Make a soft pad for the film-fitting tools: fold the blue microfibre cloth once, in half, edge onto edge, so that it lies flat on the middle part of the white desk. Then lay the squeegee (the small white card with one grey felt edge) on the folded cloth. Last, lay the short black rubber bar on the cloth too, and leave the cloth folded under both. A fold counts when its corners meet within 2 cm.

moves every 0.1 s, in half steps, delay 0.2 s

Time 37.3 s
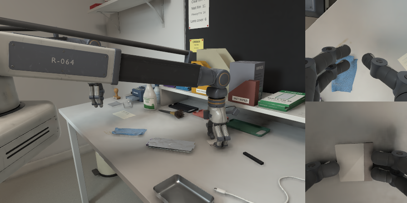C516 R553593426501600500515499401037t500471629i512525630m488525630e530526416 L437561473501600502509498600015t500517646i512485647m488484647e418499454

R498482499
R496476498
R498474499
R498470499
R498470499
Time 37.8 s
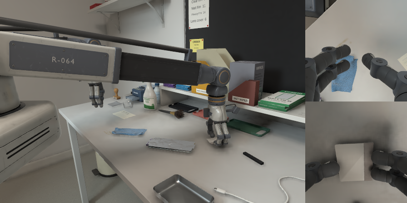C516 R553591426500600500515500401037t500471629i512526630m488526630e530524416 L437561473501600502509498600015t500517646i512485647m488484647e418499454

R498480499
hold
R498496499
hold
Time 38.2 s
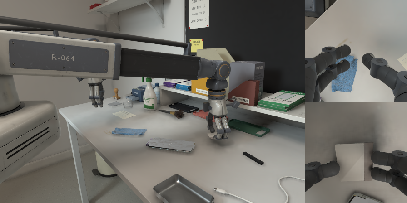C516 R553586426500600500515500401037t500471629i512526630m488526630e530520416 L437561473501600502509498600015t500517646i512485647m488484647e418499454

R493488501
R477462508500504500500
R454444518500508500500
R425454530500510500500
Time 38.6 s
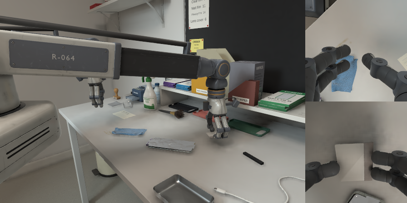C516 R552584427500600500514500401037t500471629i512526630m488526630e530520416 L437561473501600502509498600015t500517646i512485647m488484647e418499454

R407474538500512500500
R398488543500514500500
R396494544499514502500
R396498544499512502500
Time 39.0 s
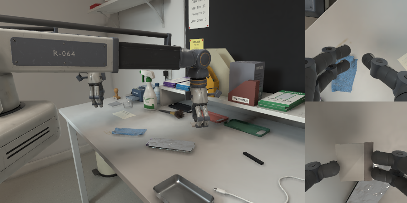C516 R536577434501600500506500400037t500471629i512526630m488526630e516512420 L437561473501600502509498600015t500517646i512485647m488484647e418499454

R397498542500512500500
R397498542502512501500
R397498542502512501500
R398498543500514500500
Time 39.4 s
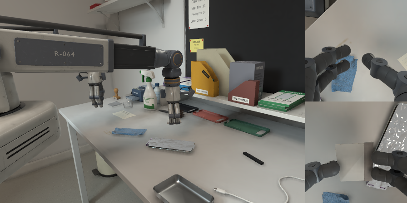C516 R513576444501600499496499400037t500471629i512526630m488526630e496512428 L437561473501600502509498600015t500517646i512485647m488484647e418499454

R398498545499514502500
R398500545501512503500
R404512539502512501500
R425540530500510500500
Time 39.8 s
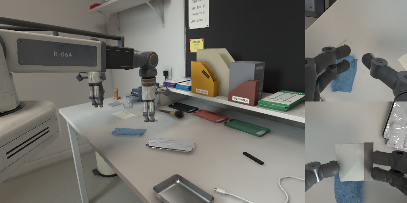C516 R491577454501600499486499401037t500471629i512526630m488526630e477512434 L437561473501600502509498600015t500517646i512485647m488484647e418499454

R449562520499508502500
R477560510
R493544501502502501500
R499520497
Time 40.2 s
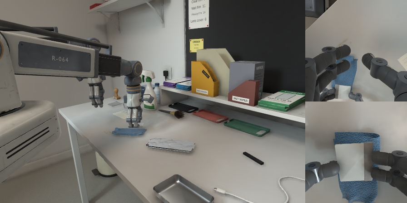C516 R477587460500600499480499402037t500471629i512526630m488526630e464518440 L437561473501600502509498600015t500517646i512485647m488484647e418499454

R499504497
hold
hold
Rt500501500
Ri500499500m500499500
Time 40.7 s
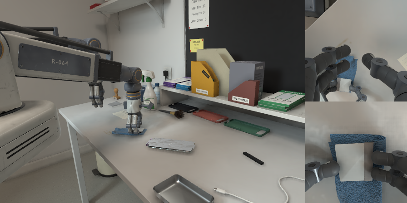C516 R477591460500600500479500402037t500471629i512526630m488526630e463523440 L437561473501600502509498600015t500517646i512485647m488484647e418499454

Rt500499500i500501500m500501500
Rt500497500i500503500m500503500
Rt500496500i500505500m500505500
Rt500495502i500507503m500507503
Rt500495504i500507504m500507504
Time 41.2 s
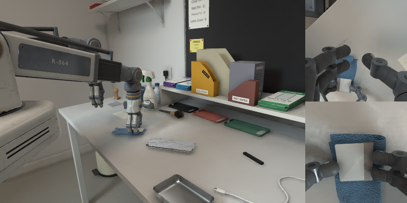C516 R477591460500600500479500402039t500470629i512526630m488526630e463523440 L437561473501600502509498600015t500517646i512485647m488484647e418499454

Ri500505504
hold
hold
hold
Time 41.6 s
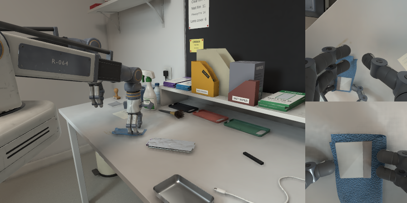C516 R477591460500600500479500402052t500465632i512534634m488534634e463523440 L437561473501600502509498600015t500517646i512485647m488484647e418499454

hold
R498486499 L471498514500494500500
R498472499 L443498529500488500500
R498458499 L430496534500486500500
R503450497500496500500t500503497i500496496m500496496 L437496533500488500500
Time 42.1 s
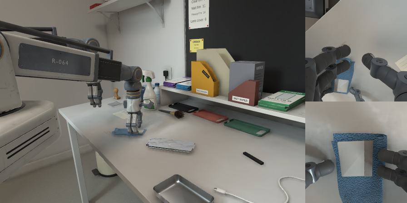C516 R477589460500600500479500402053t500464633i512535635m488534634e463523440 L433561475501600502506498600015t500517646i512485647m488484647e416499455

R519446486500484500500t500513496i500488496m500488496 L459498520500492500500
R539448473500468500500
R562456458500456500500t500509498i500490499m500493499
R577464449500448500500t500505500m500495500 L501496498
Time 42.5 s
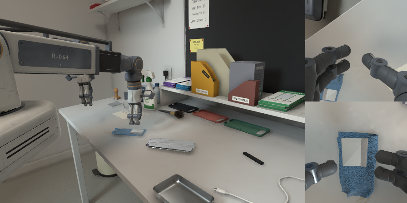C516 R480579458500600500488500401040t500471631i512528631m488528631e465515439 L422561481501600501499499600015t500517646i512485647m488484647e405499460

R583478445500444500500t500504500i500500499m500499500
R585488444501444498500t500507498i500498498m500497498
R588494443501444498500t500498500i500499500m500499500
R586496442499444497500t500501498i500494499m500495499
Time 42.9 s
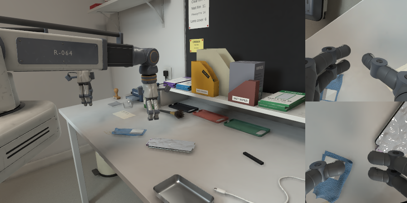C516 R496573447500600500526500404026t500479630i512522630m488522631e477509431 L422560481501600502499498600015t500517646i512485647m488484647e405499460

R586498442498444499500t500498501i500498501m500498501
R586496442500444500500t500503499i500498499m500498499 L498498499
R586496442501446498500t500500501i500501501m500500501
R586496442499446497500
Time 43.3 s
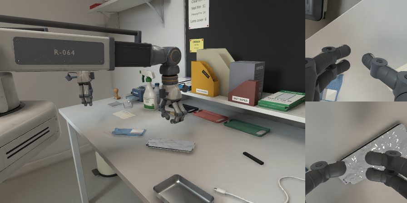C516 R516573435500600500563500422022t500479629i512519630m488519630e493509421 L422560481501600502499498600015t500517646i512485647m488484647e405499460

R586496442499444497500
R586496442500444500500
R586496442500444500500
R586498442501444498500
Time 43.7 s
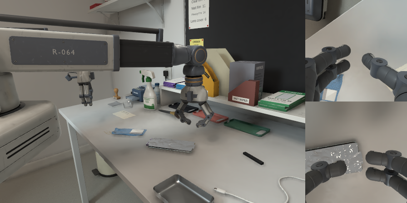C516 R535573422500600500589500454022t500480629i512519631m488519631e510509412 L422561481501600502499498600015t500517646i512485647m488484647e405499460

R585498444499444497500
R585498444499444497500
R586502442500444500500
R583510443500446500500
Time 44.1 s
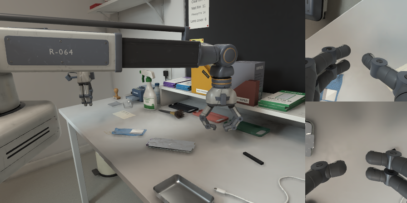C516 R554573410500600500600500494022t500480629i512519631m488519631e528509402 L422561481501600502499498600015t500517646i512485647m488484647e405499460

R572518451499452497500
R556520462499460497500
R531512478500476500500
hold
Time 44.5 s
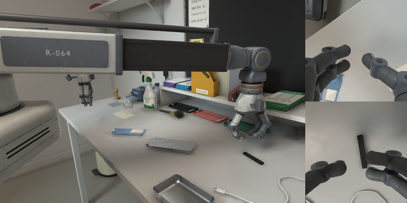C516 R571576398500600500595500532022t500480629i512519631m488519631e545512393 L423561481501600502499498600015t500517646i512485647m488484647e405499460

hold
hold
hold
hold
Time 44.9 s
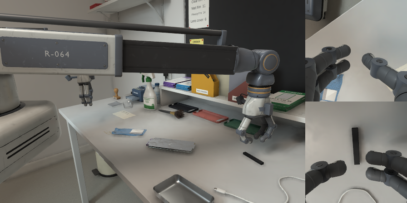C516 R573578396500600500592500538022t500480629i512519631m488519631e549513391 L422561481501600502499498600015t500517646i512485647m488484647e405499460

R498524499
R498552499501500498500
R498560499
R498554499
R498542499
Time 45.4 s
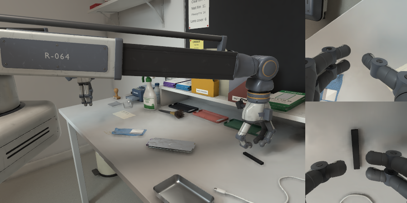C516 R573584396500600500592500538022t500480629i512519631m488519631e549518391 L422561481501600502499498600015t500517646i512485647m488484647e405499460

R498528499
R498512499
R496506498
Rm500501501
